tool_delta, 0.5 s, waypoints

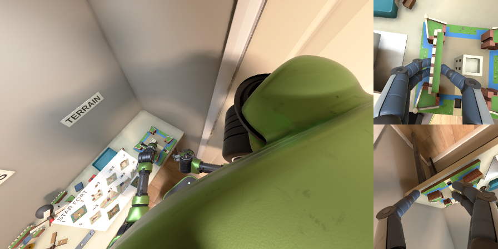R -49 891 258, -46 82 34, -80 -22 -55, 63, tips 0 -41 146, 12 40 147, -12 40 147. L -290 910 293, -43 87 23, 50 3 86, 13, tips 0 15 145, 12 -15 146, -12 -15 146. Base. Camera 1809, 0 87 49, 100 0 0

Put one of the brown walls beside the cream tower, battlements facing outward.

R500501500500500500501t500500500i500500500m500500500 L495497507500500500487t500492497i500508497m500508497 B500500500
